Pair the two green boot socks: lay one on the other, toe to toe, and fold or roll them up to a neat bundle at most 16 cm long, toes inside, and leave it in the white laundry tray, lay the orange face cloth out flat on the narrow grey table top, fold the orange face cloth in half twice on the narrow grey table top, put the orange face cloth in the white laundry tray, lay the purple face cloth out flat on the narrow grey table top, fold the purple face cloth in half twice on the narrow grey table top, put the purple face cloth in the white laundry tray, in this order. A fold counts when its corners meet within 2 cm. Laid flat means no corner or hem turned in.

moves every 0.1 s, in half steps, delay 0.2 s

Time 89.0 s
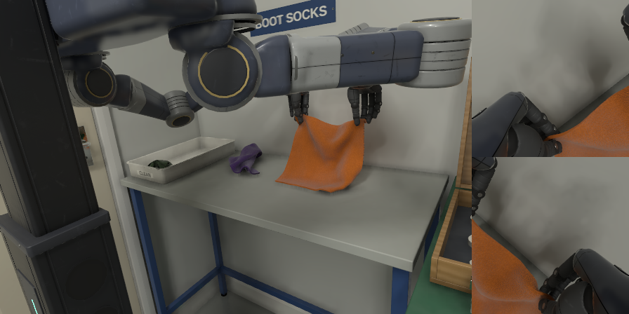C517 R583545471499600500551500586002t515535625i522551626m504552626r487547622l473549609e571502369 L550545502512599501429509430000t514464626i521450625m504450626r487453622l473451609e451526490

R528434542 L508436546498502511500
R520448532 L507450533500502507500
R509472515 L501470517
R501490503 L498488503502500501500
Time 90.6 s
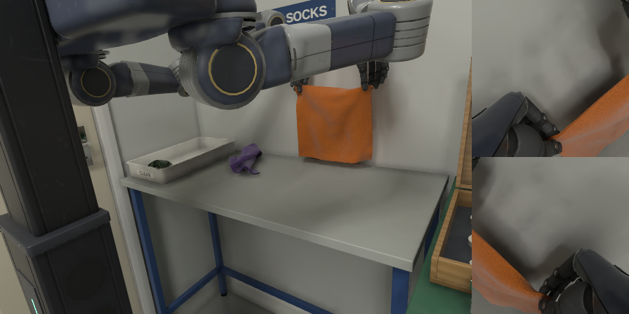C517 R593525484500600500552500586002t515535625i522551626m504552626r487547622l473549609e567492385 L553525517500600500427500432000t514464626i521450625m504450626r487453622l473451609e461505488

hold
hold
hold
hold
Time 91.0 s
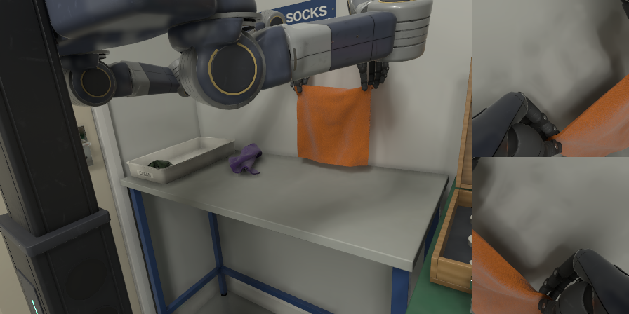C517 R593525484500600500552500586002t515535625i522551626m504552626r487547622l473549609e567492385 L553525517500600500427500432000t514464626i521450625m504450626r487453622l473451609e461505488

hold
hold
hold
hold
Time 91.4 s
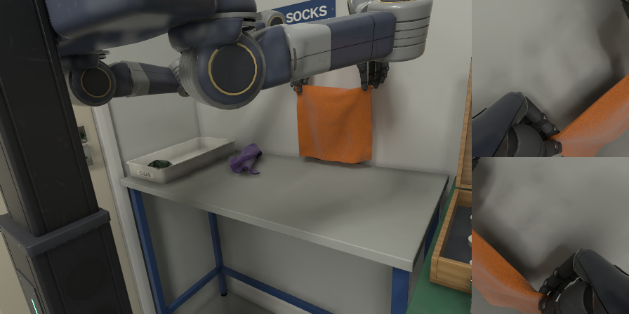C517 R593525484500600500552500586002t515535625i522551626m504552626r487547622l473549609e567492385 L553525517500600500427500432000t514464626i521450625m504450626r487453622l473451609e461505488

hold
hold
hold
hold
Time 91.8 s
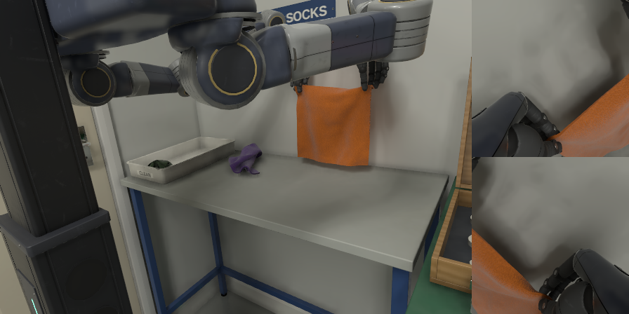C517 R593525484500600500552500586002t515535625i522551626m504552626r487547622l473549609e567492385 L553525517500600500427500432000t514464626i521450625m504450626r487453622l473451609e461505488

hold
hold
hold
hold
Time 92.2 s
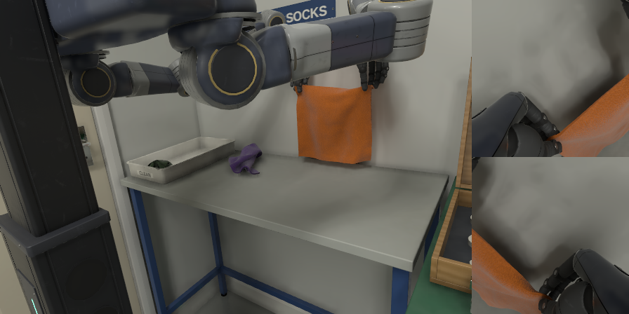C517 R593525484500600500552500586002t515535625i522551626m504552626r487547622l473549609e567492385 L553525517500600500427500432000t514463626i521450625m504450626r487453622l473451609e461505488

hold
hold
hold
hold
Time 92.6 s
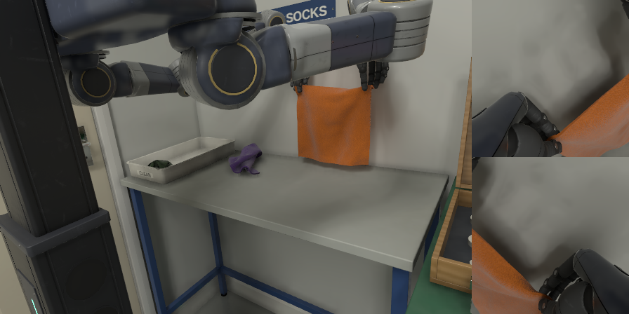C517 R593525484500600500552500586002t515535625i522551626m504552626r487547622l473549609e567492385 L553525517500600500427500432000t514463626i521450625m504450626r487453622l473451609e461505488

hold
hold
hold
hold
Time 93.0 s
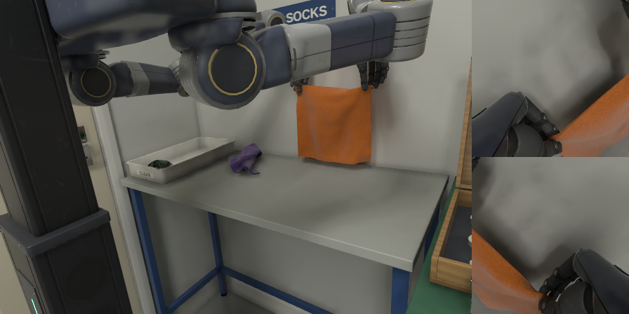C517 R593525484500600500552500586002t515535625i522552626m504552626r487547622l473549609e567492385 L553525517500600500427500432000t514463626i521450626m504450626r487453622l473451609e461505488

hold
hold
hold
hold
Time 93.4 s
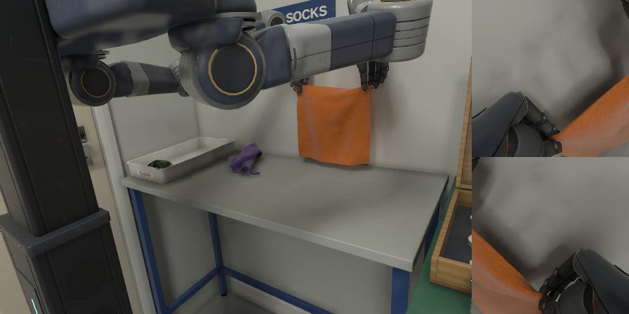C517 R593525484500600500552500586002t515535625i522552626m504552626r487547622l473549609e567492385 L553525517500600500427500432000t514463626i521450626m504450626r487453622l473451609e461505488

hold
hold
R493500496 L493502496
R479514484 L480514487
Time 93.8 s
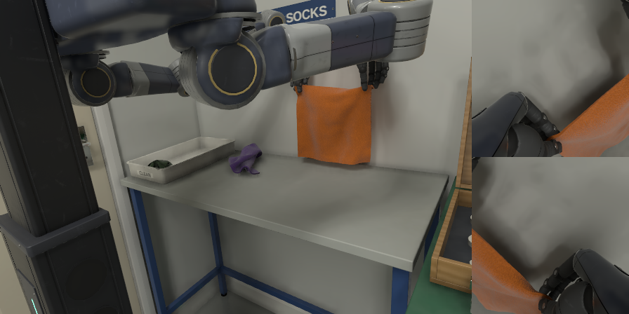C517 R593525484500600500552500586002t515535625i522552626m504552626r487547622l473549609e567492385 L553525517500600500427500432000t514463626i521450626m504450626r487453622l473451609e461505488

R465530473e510512466 L464530474
R454542461e512514455 L452544459
R447550453501500498500 L447550453501500498500
R447556446504500498500 L447556449502500497500e448562514
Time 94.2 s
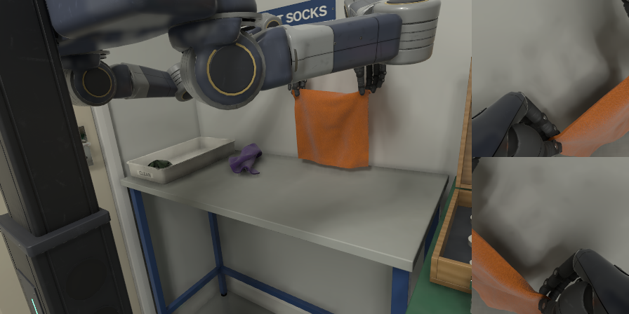C517 R589529481500600500552500586002t515535625i522552626m504552626r487547622l473549609e569494381 L549529514500600500427500432000t514463626i521450626m504450626r487453622l473451609e458510490

R451558444507500497500 L448560445503500495500e449558509
R452564442507500497500 L449564443506500494500
R453568443508500495500 L453568443506500494500
R454572446509500494500e494550439 L455574444506500494500
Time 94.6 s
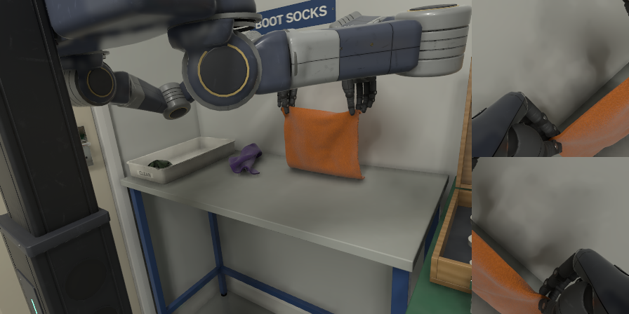C517 R578541470502600503552496586002t515535625i522552626m504552626r487547622l473549609e571500367 L538541503503600503427504432000t514463626i521450626m504450626r487453622l473451609e446524493

R452576445509500494500e490552439 L452578445507500493500
R453578443509500494500e483562439 L452578445508502491500
R453578443509500494500e474570440 L452578445508502491500
R454576446510498495500e464574438 L454576446508500491500
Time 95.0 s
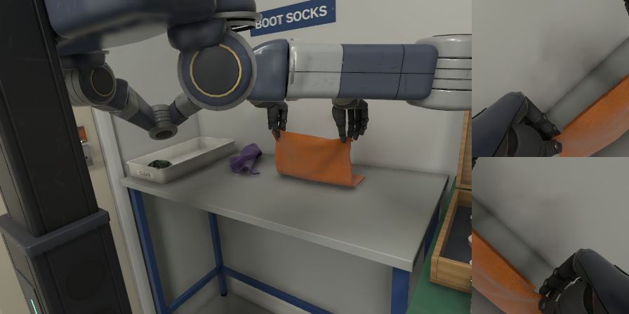C517 R569558458506599510551488585002t515535625i522552626m504552626r487547622l473549609e570511352 L528558491508599508428512432000t514463626i521450626m504450626r487453622l473451609e434539490

R454574446510498495500e453576436 L454574446507500493500
R459564449509500494500e448570440 L456564450507500493500
R463552454509500494500e448556445 L462552456507500493500
R465540458509500494500e445546445 L465540458507500493500
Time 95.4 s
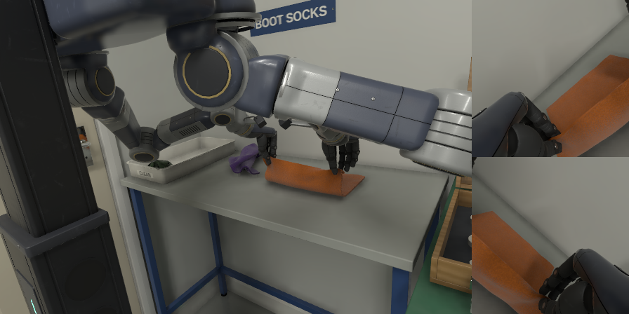C517 R559575446510598518550479584002t515536625i522552626m504553626r487547622l473549609e562527338 L518575479515598515428521433000t514463626i521449626m504450626r487453622l473451609e421554482

R465532458509500494500e441538447 L464532460507500493500
R466526461509500494500e440530449 L466528461507500493500
R471522464508500495500e444522454 L471522464507500493500
R483512479504500498500e465510473 L481512478503500495500
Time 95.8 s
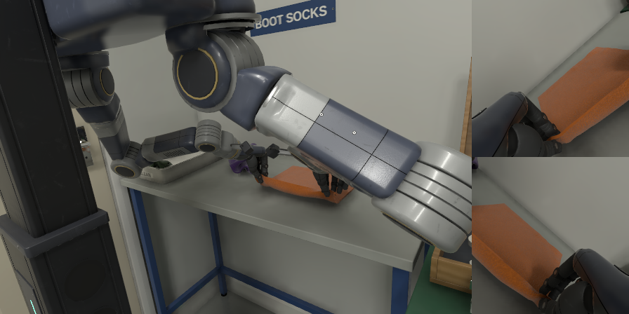C517 R551584436515596525549470582002t515536625i522552626m504553626r487547622l473549609e549539324 L511584469521596520430530435000t514463626i521449626m504450626r487453622l473451609e410561473

R494504494501500498500e490502493
Re502498501
hold
R498498499
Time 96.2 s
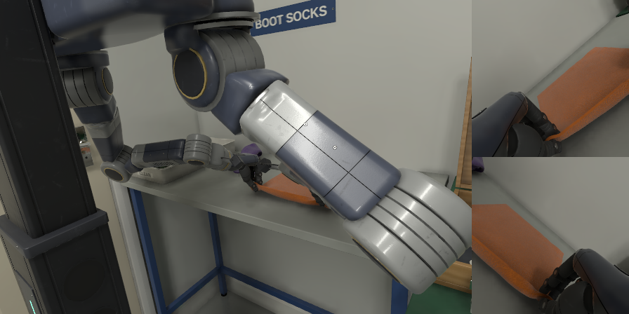C517 R547587432518594529549466580002t515536624i522552626m504553626r487547622l473549609e540542318 L507587464525594523431534436000t514463626i521449626m504450626r487453622l473451609e406562471

hold
hold
R498496499 L498498499
hold
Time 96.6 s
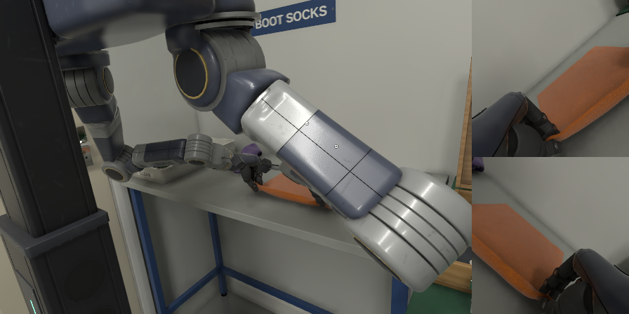C517 R547587432517594529549466581002t515536624i522552626m504553626r487547622l473549609e541542318 L507587465525594523431534436000t514463626i521449626m504450626r487453622l473451609e406562471

hold
hold
R496500495497500501500t501516494i498491496m500496497r500502500l499502501 L495498497499500502500t502480493i499507497m501505497r500498500l499498500
R493500493496500502500t501503498i499504499m500506499r500508500l496511502 L493500493497500505500t501495497i500493501m500493499r500492500l497489501
R493500493495500504500t500488500i499516500m500512499r498526502l498519501 L493500493495500504500t501511499i500482501m500482500r500477500l499477501
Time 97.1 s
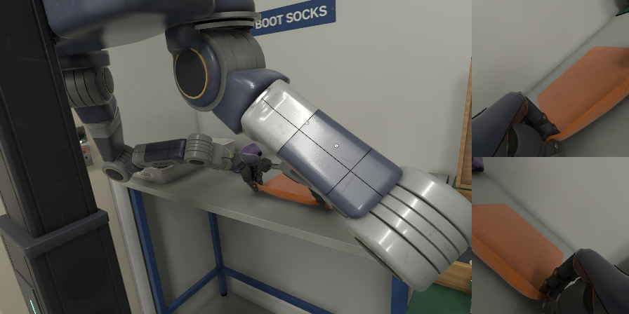C517 R547587432517594529549466581002t515536624i522552626m504553626r487547622l473549609e541541318 L507587465525594523431534436000t514463626i521449626m504450626r487453622l473451609e406562471

R493500493493500503500t500483500i500520500m500515499r499528501l500520500 L494500491495500504500t501517499i500478501m500479501r499474501l500479500
R493500493493500503500t500483501i500518500m500515500r501517499l502513499 L493500493497500505500t500519500i500482499m500486499r501484500
R491500492495500504500t500492500i500508499m500510500l501508499 L491500492497500505500t500510500i500491498m500491499r501493499l502492499
R491500492495500504500l501505499 L491500492495500504500t500503500
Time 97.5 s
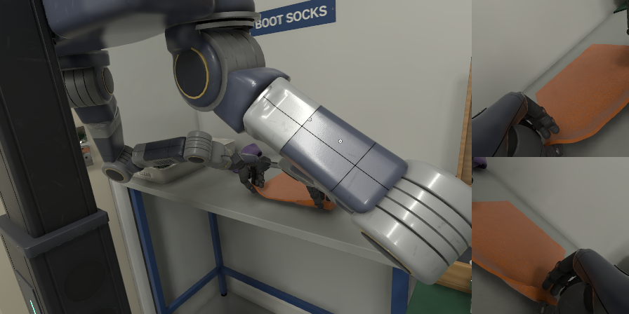C517 R546587430515596525549470582023t515527624i521566626m504564625r486570623l470567611e543540319 L506587463522595520430530435022t515471625i521435627m504434626r487432623l471431610e407562471

R493500493493500503500l501504499 L494500491494500506500
R493500493493500503500 L493502493494500506500
R493500493495500504500 L493502493495500504500
R493500493495500504500 L493500493497500505500
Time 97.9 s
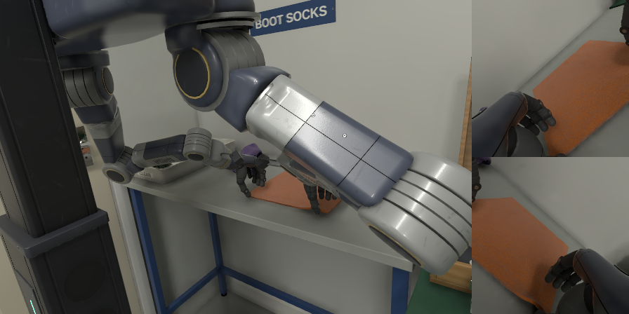C517 R545588428512597521550476583040t515519624i521574625m504574625r488575622l472576609e545538319 L504588461518597517429524434040t515481625i521426625m504426625r488425622l473423609e407563470

R491500492493500503500 L491498492496500507500
R489496488491500503500 L489496488493500507500
R490488486488500507500 L487490487492500509500
R499472487488500507500 L488472497491500511500
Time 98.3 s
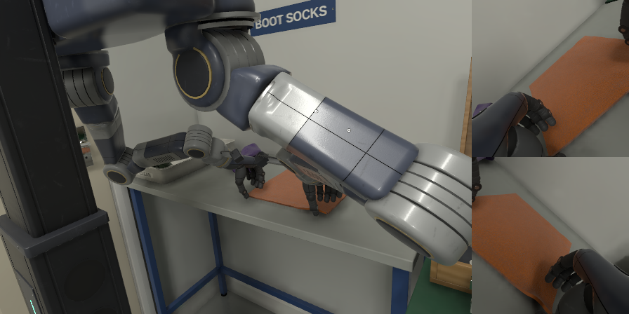C517 R543588427510598517551481584040t515519624i521574625m504574625r488575622l472577609e547536320 L503588460514598513428519433040t515481625i521426625m504425625r488425622l473423609e408563469

R508456491488500507500 L490456508492500509500
R513454499492500505500 L493454515494500506500
R511462502496500502500e527462510 L496462514497500505500
R507478500 L497478508499500502500
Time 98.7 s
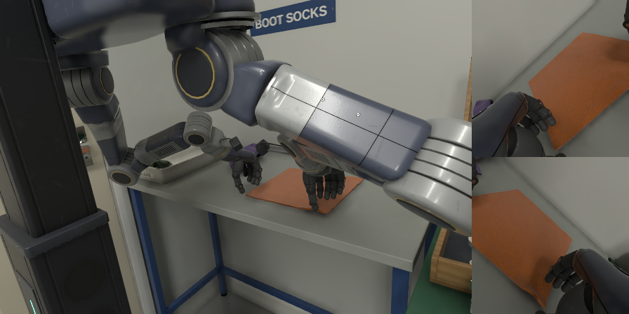C517 R543583424505600508552491585040t515519624i521574625m504574625r488575622l472577609e553529322 L501582459507600506427509432040t515481625i521426625m504425625r488425622l473423609e412564469

hold
hold
hold
hold
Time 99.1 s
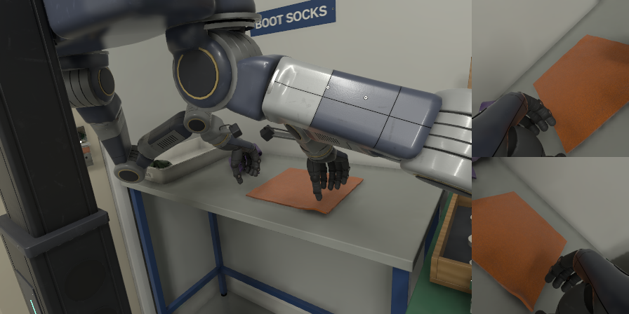C517 R545577424504600506552493585040t515519624i521574625m504574625r488575622l472577609e556524324 L500577461505600505427507432040t515481625i521426625m504425625r488425622l473423609e414563471

hold
R497500501 L499500502
R497500501
L497500501
hold
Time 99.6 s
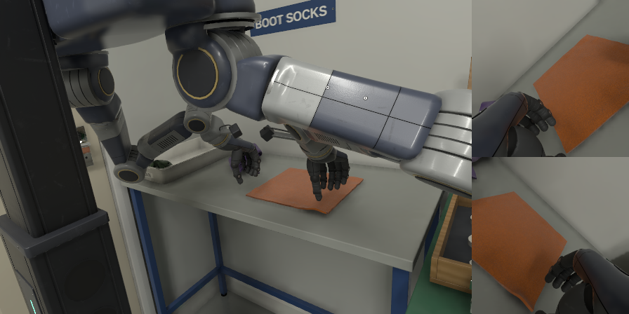C517 R545578424504600506552493585040t515519624i521574625m504574625r488575622l472577609e556524324 L500577461505600505427507432040t515481625i521426625m504425625r488425622l473423609e414563470

hold
R498518506 L505518503500502500500e493498503
R501538510500502500500 L511538505e488500500
R501544510 L511544505500502500500
R498542506 L509542504
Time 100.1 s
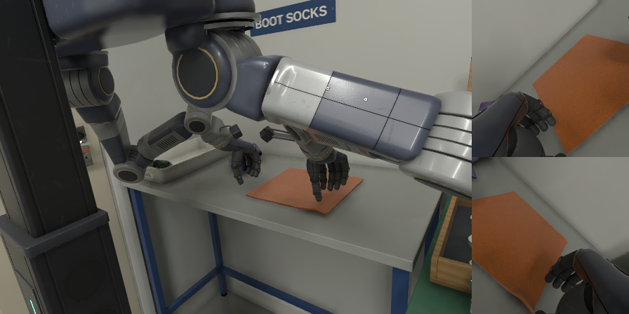C517 R545579425504600506552493585040t515519624i521574625m504574625r488575622l472577609e556526324 L501579461505600505427507432040t515481625i521426625m504425625r488425622l473423609e414563471

R498538503 L503538502
R497530501 L498532499
R498516499 L498518499
R498506499
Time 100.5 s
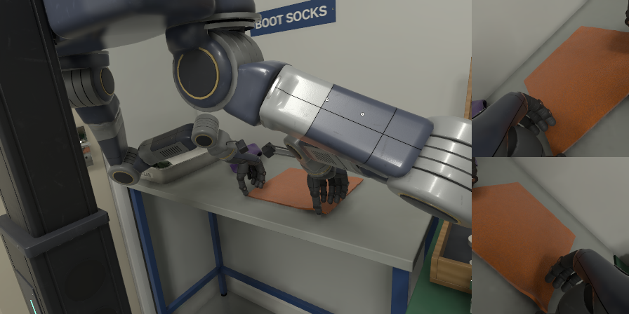C517 R546589426504600506552493585040t515519624i521574625m504574625r488575622l472577609e554532326 L503589462505600505426507433040t515481625i521426625m504425625r488425622l473423609e411564469

hold
hold
Rt501503500i500497500m500496500r500496500l500495500 Lt500495500i500504500m500505500r500504500l500503500
Rt501504500i500496500r500495500l500494500 Lt500494500r500505500l500504500
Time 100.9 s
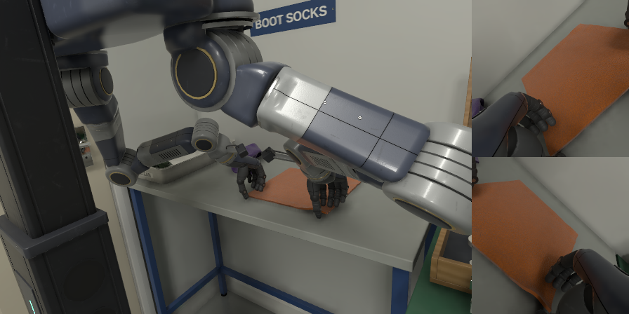C517 R545590426503600506552493585040t514520624i521575625m504574625r488575622l472577609e553533326 L503590462505600504426507433040t515481624i521426625m504425625r488425622l473423609e410564468

Ri500496500m500496500r500495500l500494500 Li500504500m500505500r500505500
Ri500496500m500495500r500495500l500495500 Lt500494500i500504500m500505500r500505500l500504500
Ri500496500r500495500l500495500 Lt500494500i500504500m500505500r500505500l500504500
Rt501504500i500496500m500495500r500495500l500495500 Lt500494500i500504500m500505500r500505500l500504500
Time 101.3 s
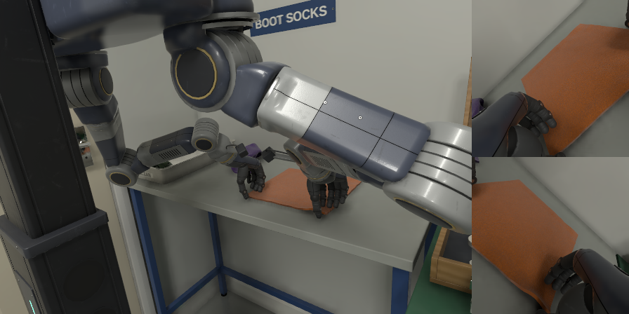C517 R545591426503600506552493585035t514521624i521571625m504570625r488570622l472571609e553533326 L503590462505600504426506433034t515479625i521430625m504430625r488430622l473426609e410564468

Rt501499500i500496500m500495500r500495500l500495500 Lt500493499i500504500m500505500r500505500l500505500
Ri500496500m500495500r500495500l500495500 Lt500492499i500504500m500506500r500505500l500505500
Ri500496500m500495500r500495500l500495500 Lt500492499i500505500m500506500r500505500l500505500
Ri500496500m500495500r500495500l500495500 Li500505500m500505500r500505500l500505500
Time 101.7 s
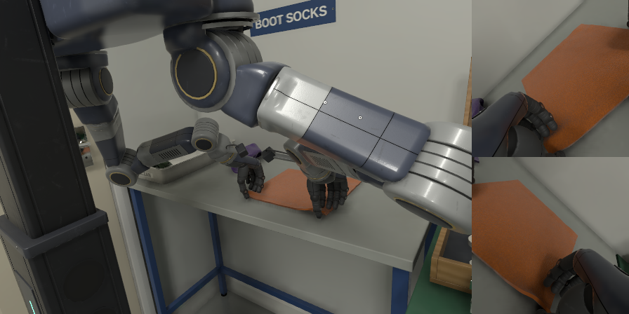C517 R545590426503600506552493585030t514521624i521566625m504565625r488564622l472565609e553533326 L503590462505600504426506433026t515476625i521435625m504436626r488436622l473432609e410564468

Ri500496500m500495500r500495500l501495500 Lt500495500i500505500m500505500r500505500l500505500
Ri500496500m500495500r500495500l501495500 Lt500495500i500505500m500505500r500505500l500506500
Ri500496500m500495500r500495500l500495500 Lt500495500i500505500m500505500r500505500l500506500
Ri500495500m500495500r500495500l500495500 Lt500494500i500505500m500505500r500505500l500506500
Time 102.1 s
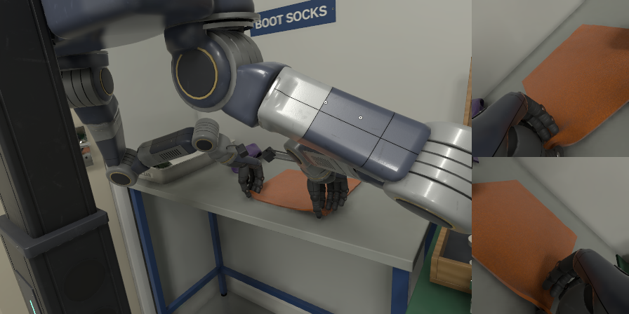C517 R545591427503600506552493585026t515519624i521561625m504559625r488558622l472558609e553533326 L503590462505600505426507433014t515470624i521440625m504443625r488443622l473438609e410564468

Ri500496500m500495500r500495500l500495500 Lt500494500i500506500m500505500r500505500l500506500
Ri500495500m500495500r500494500l500495500 Lt500493500i500506500m500505500r500505500l500506500
Ri500495500m500495500 Lt500492499i500506499m500506500r500504500l500505500
Ri500495500m500495500 Lt500493498i500503499m500502499
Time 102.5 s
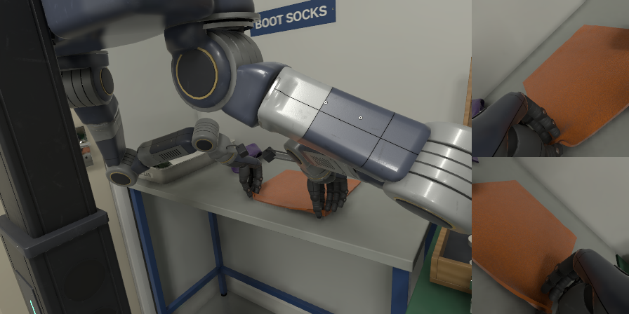C517 R545590427504600506552493585020t515519624i521555625m504553625r488551622l472552609e553533326 L503590462505600505426507433005t515466625i521446626m504448626r488449622l472446610e410564468

Ri500495499 Lt501485496i500507498m501505498
Rt500506500i500499500m499500500 Lt502479493i499510496m501506497
Rt501513499i500497499m500499499 Lt502475491i499512495m501508496
Rt502520497i499494498m500497499
